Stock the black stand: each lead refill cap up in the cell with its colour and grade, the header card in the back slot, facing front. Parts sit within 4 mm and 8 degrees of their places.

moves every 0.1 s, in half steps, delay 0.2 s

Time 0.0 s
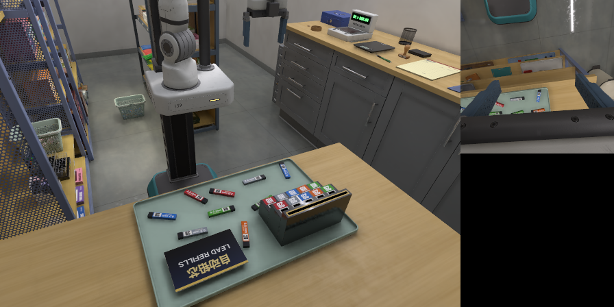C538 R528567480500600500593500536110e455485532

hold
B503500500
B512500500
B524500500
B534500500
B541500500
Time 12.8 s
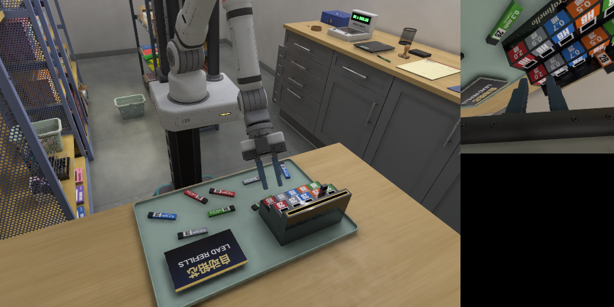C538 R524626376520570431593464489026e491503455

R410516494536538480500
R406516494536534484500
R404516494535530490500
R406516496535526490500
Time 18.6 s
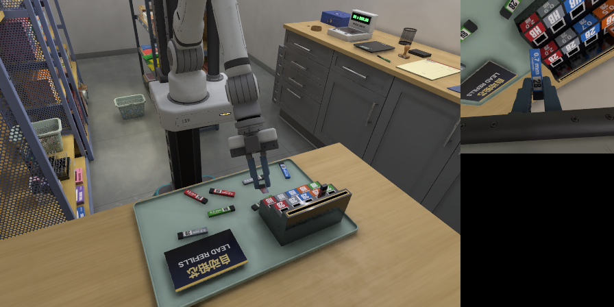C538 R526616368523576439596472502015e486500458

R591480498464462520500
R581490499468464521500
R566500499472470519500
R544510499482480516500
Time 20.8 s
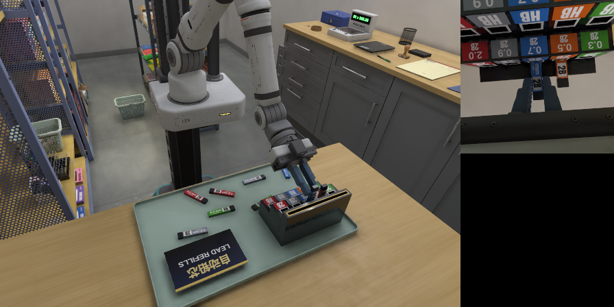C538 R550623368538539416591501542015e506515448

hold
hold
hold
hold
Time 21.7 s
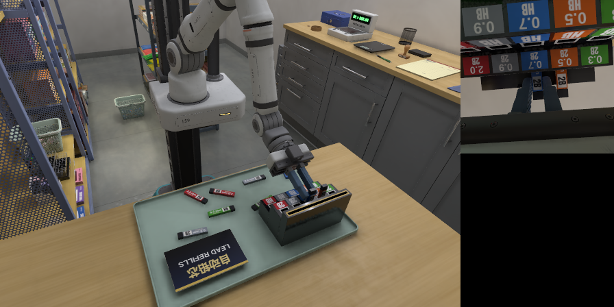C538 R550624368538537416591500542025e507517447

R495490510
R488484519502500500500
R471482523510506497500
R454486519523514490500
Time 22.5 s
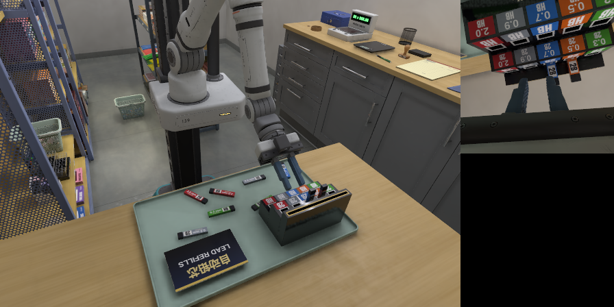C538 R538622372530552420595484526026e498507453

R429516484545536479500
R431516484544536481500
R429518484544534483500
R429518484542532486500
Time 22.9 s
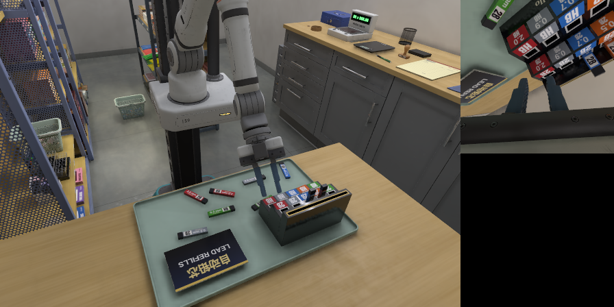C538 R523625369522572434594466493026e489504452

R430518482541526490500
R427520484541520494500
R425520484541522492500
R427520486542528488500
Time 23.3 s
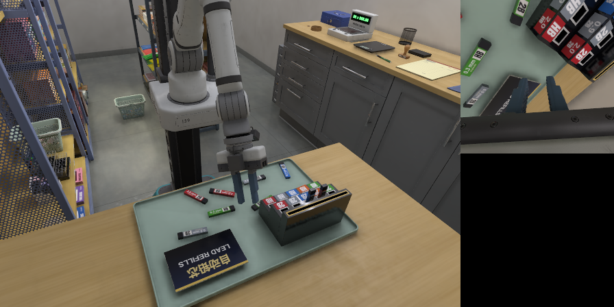C538 R509629365517587454587464465026e481505448

R433518487540536484500
R437518487540540482500
R441516486540542482500
R441516486540542482500
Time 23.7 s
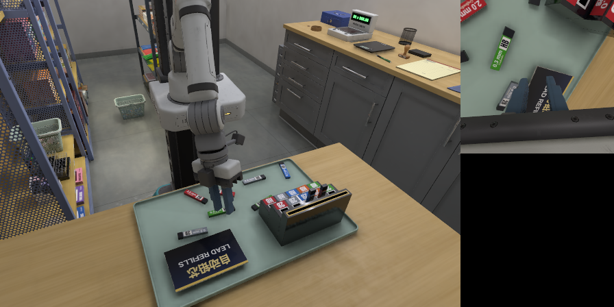C538 R495633362519595476571470436026e473510440

R441518487542542482500
R443518488542540484500
R449518486538536486500
R455516489532530487500
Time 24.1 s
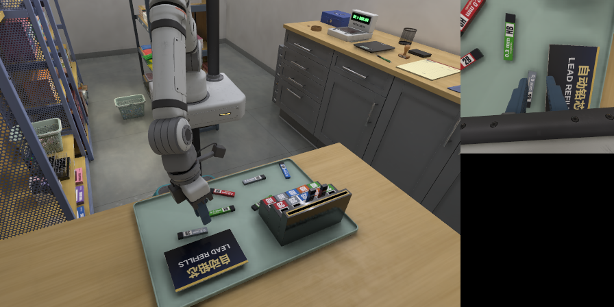C538 R481637359529596501542488410026e465518431

R469516493523522490500
R480514496515514496500
R492508499506506499500
hold
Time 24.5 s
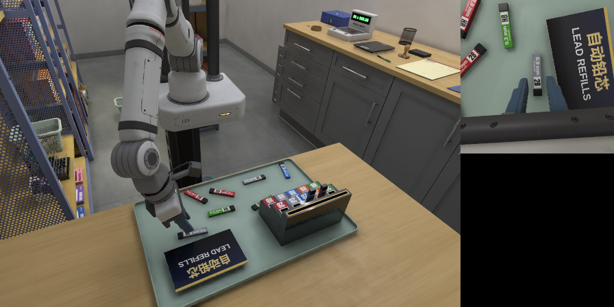C538 R475640358535593510529499404026e459526424

hold
hold
R502512498500500498500
R502524498
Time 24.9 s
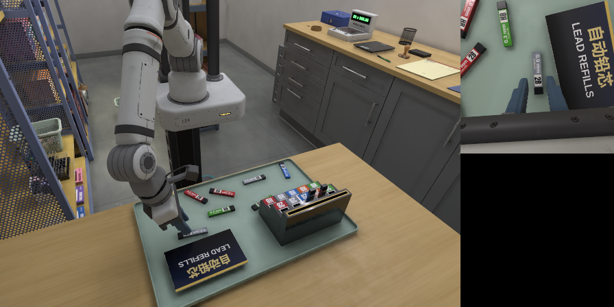C538 R475640358535593510528500404026e459527424

R502532500
R502530500
R500522502
R500514500
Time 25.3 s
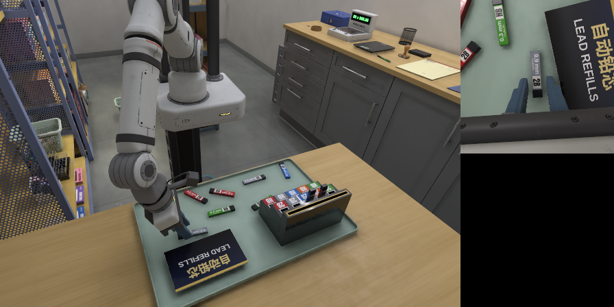C538 R475645358536593510528500404026e458530422

R500506500
R500502500500500500486
R500502500
hold
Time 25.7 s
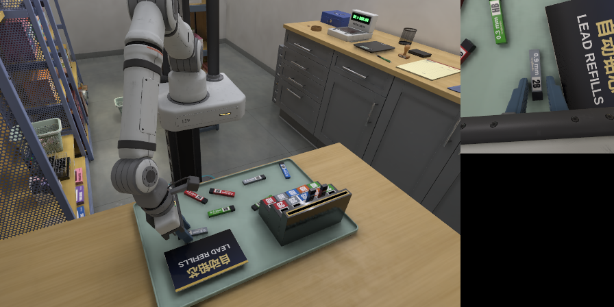C538 R475647358536593511528500404026e458531421

hold
hold
hold
hold
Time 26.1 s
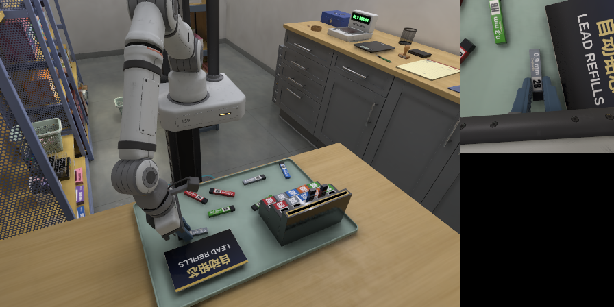C538 R475648358536593511528500404016e458531421

hold
R500486500
R502470500498498502500
R518452502485486504500
R536444506473470509500
R548446505464460512500
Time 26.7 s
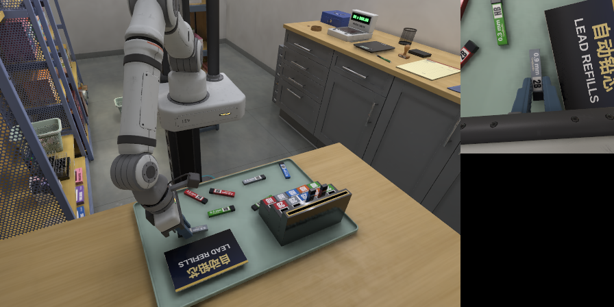C538 R477643358535593508532497405016e460527424

R552454506462454512500
R554460504462452514500
R556464504462452514500
R558466506462452514500
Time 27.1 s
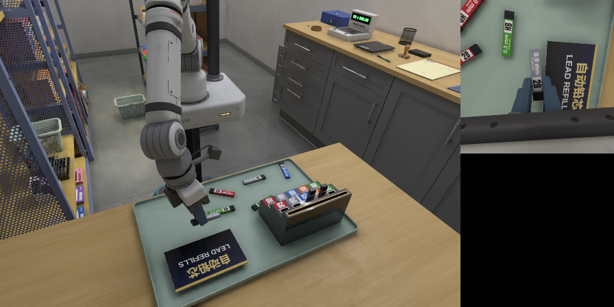C538 R488632359524596490564476427016e468515433

R556468504462452516500
R556468504462452516500
R558468504462452516500
R560468507462454516500
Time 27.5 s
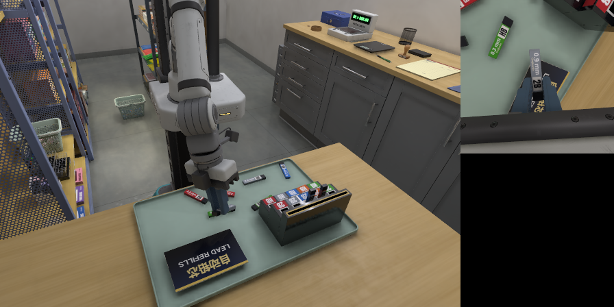C538 R500625360520594472587470461016e475508443

R564468505462456518500
R570468506460460516500
R576466506458466512500
R584466509459474504500
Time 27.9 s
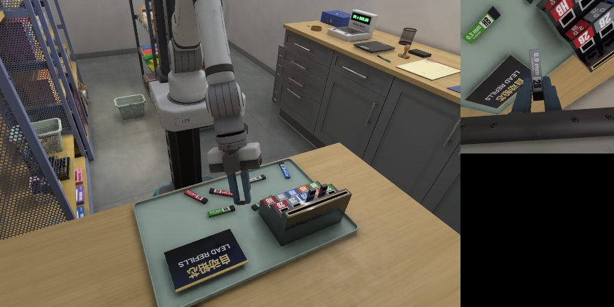C538 R514619360520585452597475497016e480503450

R587468510460480502500
R585472509459476506500
R582478509458470512500
R571488510462468516500
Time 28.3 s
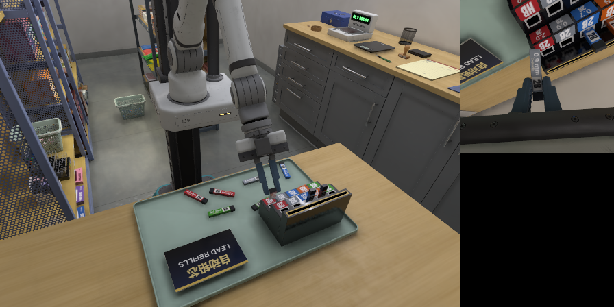C538 R529613362526572435597480517016e487502456

R559500509468470517500
R540512506480478514500
R520518504491488509500
R508512501
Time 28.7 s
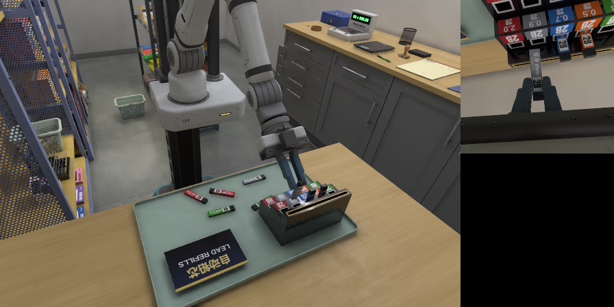C538 R542613364533560427592498539016e493504455

hold
R500500500500500500500
hold
R498502500
R500506496
R501512492500498500500
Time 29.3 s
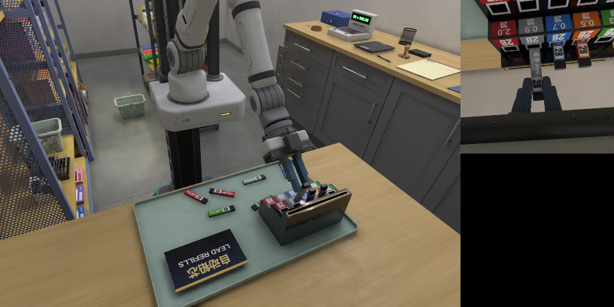C538 R543614364533559426591500541016e494505454

R503514488498498500500
R503514490496500500500
R500514502485500494500
R494516513475500487500
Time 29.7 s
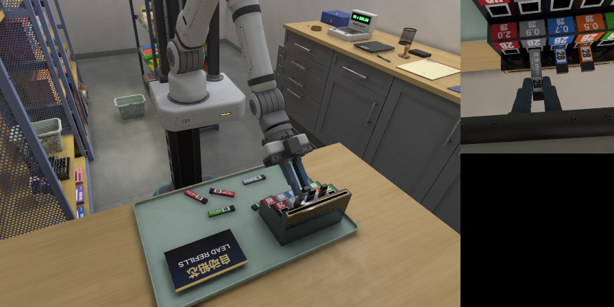C538 R543617362534559426591500541016e496507452

R492526515471500485500
R495530511477500489500
R497528508485498494500
R497520506492500497500
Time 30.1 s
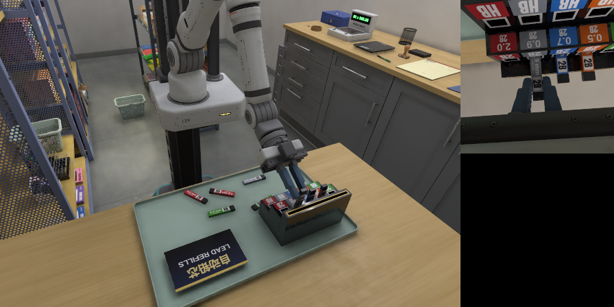C538 R542621364537543418591500541016e500513446

R498510502496500498500
hold
hold
R500498500500500500511
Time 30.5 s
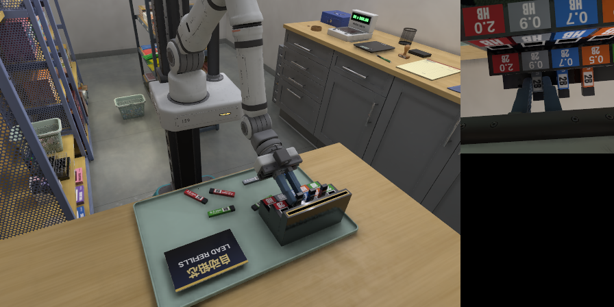C538 R542625364538538416591500542016e501516444

R500498500
R500496500
R498496502
R495490510
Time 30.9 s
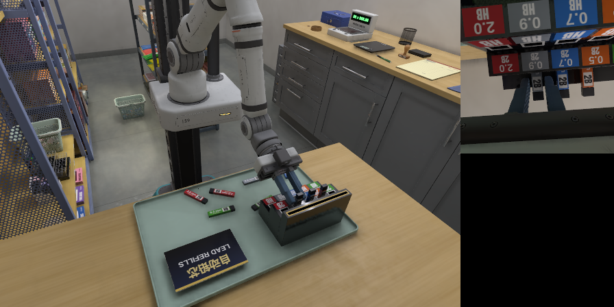C538 R542624364538538416591500542027e501516444

R490484521502500502500
R472482531509498509500
R456488537516494518500
R440502534525488529500
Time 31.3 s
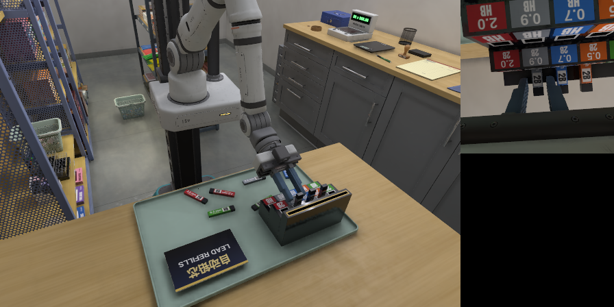C538 R540622367538539416591501542027e499512447

R433516527532484538500
R429522520534482542500
R427524520534482542500
R429524520536486538500
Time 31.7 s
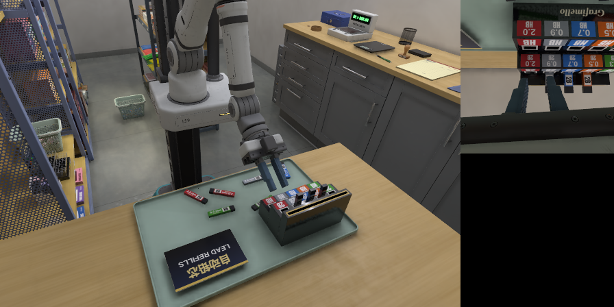C538 R528623374534562429585511551027e488503453

R429524520538492534500
R434520519539500528500
R436522519540504524500
R436522519539500526500
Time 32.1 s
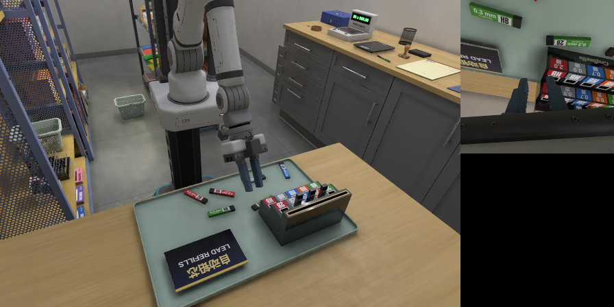C538 R513628378521584451577517562027e482501455

R432522519541494531500
R429520520540486535500
R431520521540480535500
R433520521542478535500
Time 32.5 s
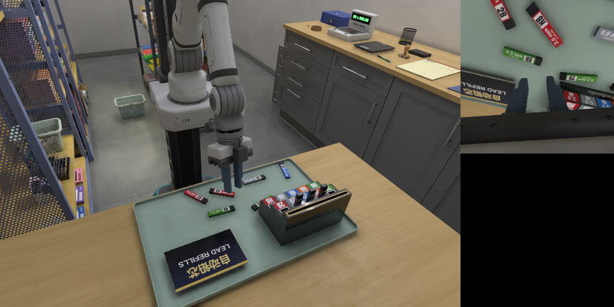C538 R500633382503597477572514568027e480503450

R436520519542480535500
R444518516541482533500
R452518515535484528500
R467516510526490521500
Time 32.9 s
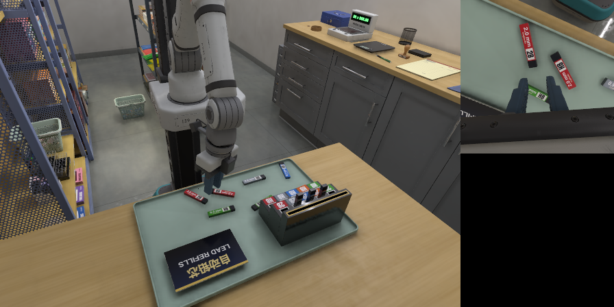C538 R486637386481598505558507581027e481511441

R479514508515494512500
R492508503508498505500
R498502502
hold
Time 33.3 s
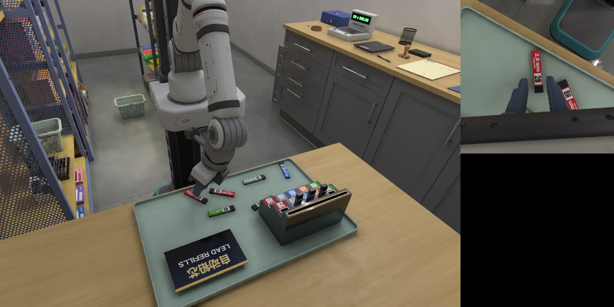C538 R480640388469593519552500585027e483516436

hold
hold
R500512502498498500500
R500524502
R500530502
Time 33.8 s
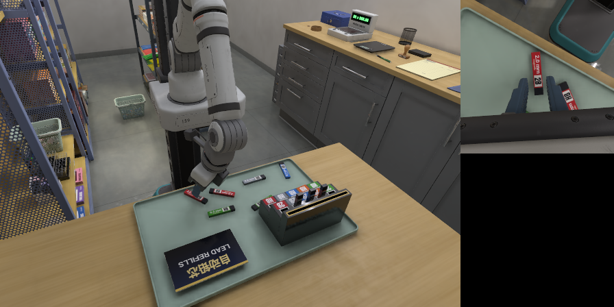C538 R480641388468593520552500585027e483516436

R500530500
R500522500
R500514500
R500506500
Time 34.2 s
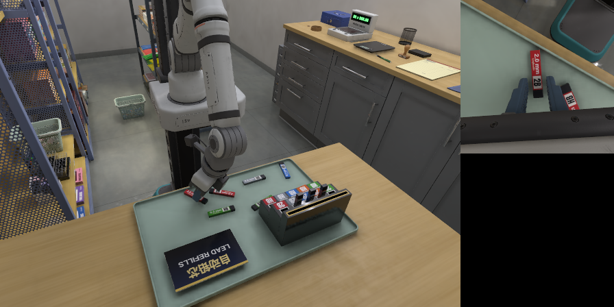C538 R480646389468593519552500586027e484519433

R500504502500500500486
hold
R500502500
hold
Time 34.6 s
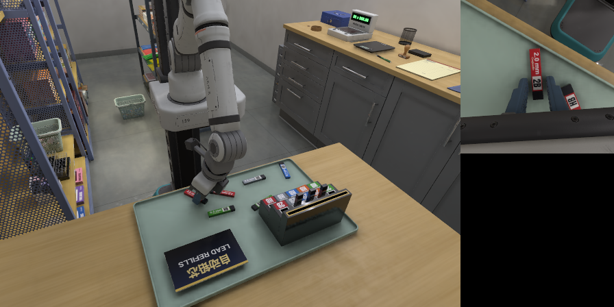C538 R480648389468593519552500586027e484520432

hold
hold
R500500500500500500496
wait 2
R500488500
R502474498496502500500
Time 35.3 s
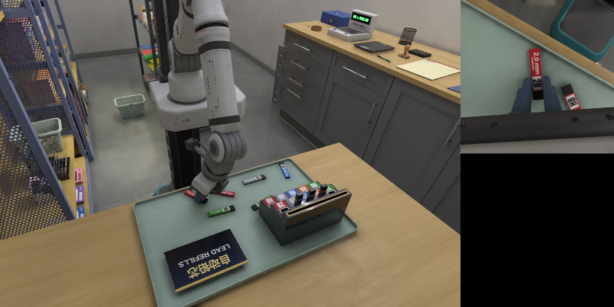C538 R480648389468593519552500586015e484520432

R519460490485508490500
R540454482472516481500
R555452474463522472500
R560454470459524469500
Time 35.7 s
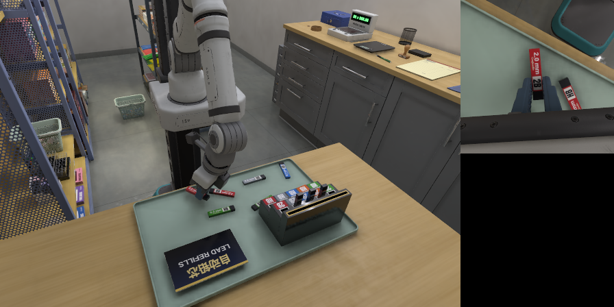C538 R484641386475596511557505582015e483514438

R562454467459526467500
R564454465462528466500
R566454465462528466500
R566456465462526466500
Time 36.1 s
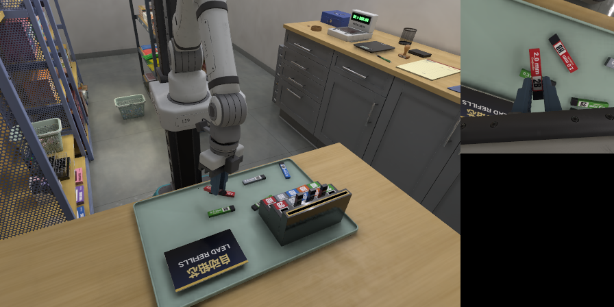C538 R499630379499598482575512565015e481505448

R568454465462522466500
R570452463461516468500
R566456465463506474500
R568458467462498478500
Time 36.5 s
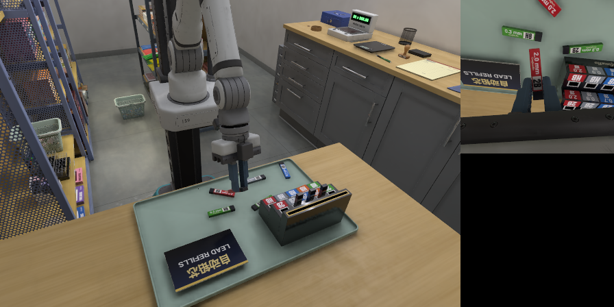C538 R511622372515590458585510551015e481500455

R568460467462498478500
R570462467462502476500
R568472469469508472500
R562484471475512471500
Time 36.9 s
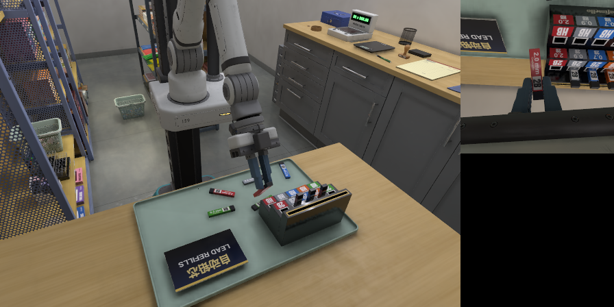C538 R525613365527572436587509548015e484500457

R543500479484510478500
R521514488493506487500
R508514497
hold
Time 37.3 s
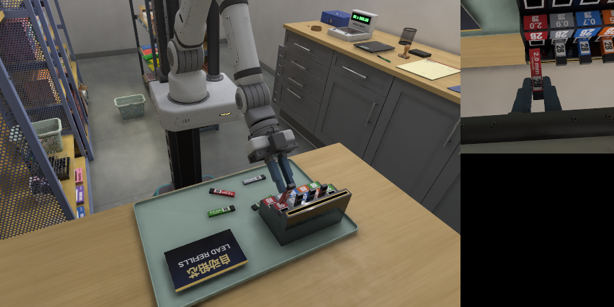C538 R534613360533559426591501541015e489504453

hold
hold
R501506494
R503512490
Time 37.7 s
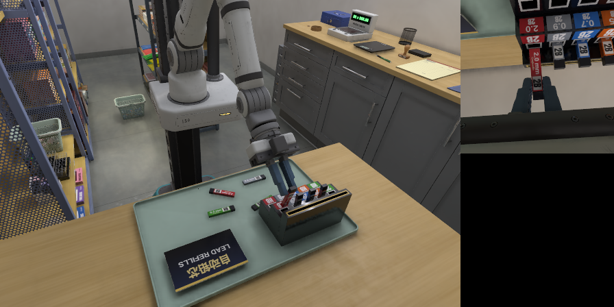C538 R534614360533559426591501541015e490504453

R503514488
R503514490496500498500
R500514502485500492500
R495518511475500489500
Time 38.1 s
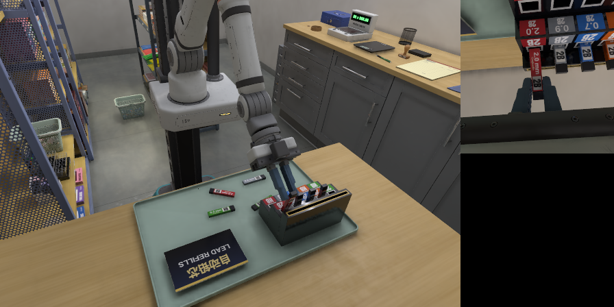C538 R535617358534557425591500541016e491507450

R494526515471500487500
R495530511475500489500
R497528508485500492500
R498520504492500495500
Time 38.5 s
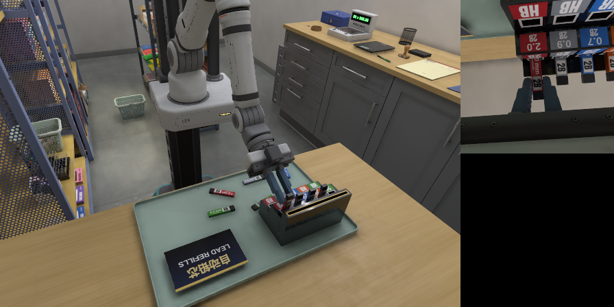C538 R534622360537541417591501541015e495513444

R500510502496500498500
hold
R500500500
hold
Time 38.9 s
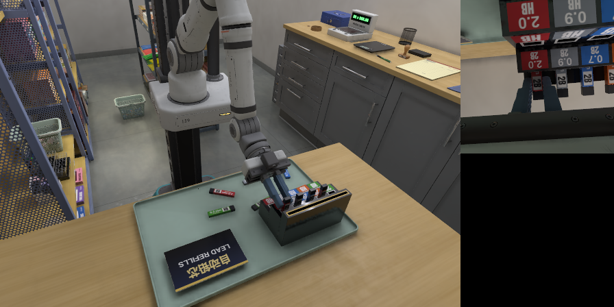C538 R534624361538537415591501541015e496516441

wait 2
R500498500500500500511
hold
R500496500
R500496502
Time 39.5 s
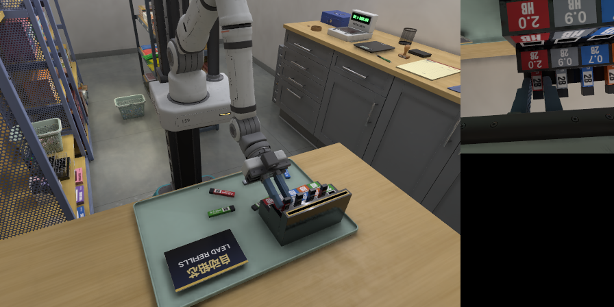C538 R534624361538537415591501541026e496516441

R495490510
R490484521500500502500
R481482530503494510500
R476486536508486523500
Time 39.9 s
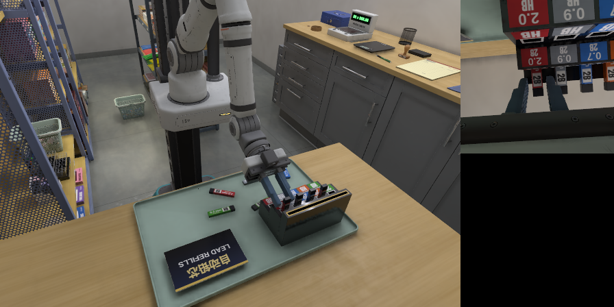C538 R533622363538538415591501541026e495514443

R473498529512478536500
R472510519513472544500
R472518513513468548500
R473518511513468548500
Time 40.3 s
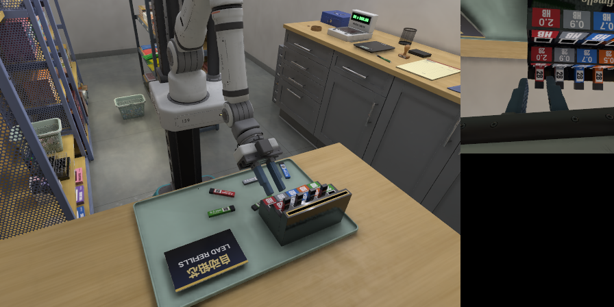C538 R527622369539552424582517554026e489507449

R475516511511466547500
R473518511511466547500
R471520511513470548500
R469520511517474546500
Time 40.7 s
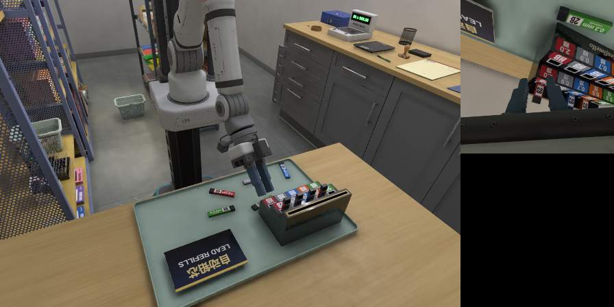C538 R521626371533573440554538575026e485504451

R468520513522484541500
R464520512526492537500
R464522514526494537500
R464520512526488541500
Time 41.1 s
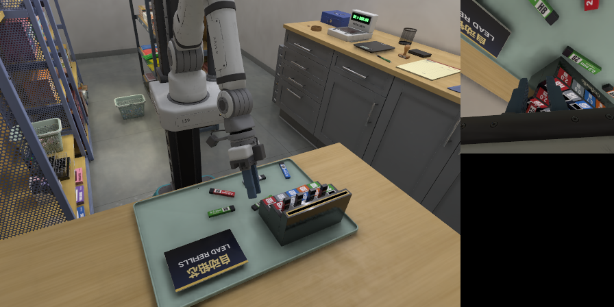C538 R515630374518587454536538585026e484504452

R467518510521478543500
R469516509519470542500
R471516509519466544500
R473516507519464544500
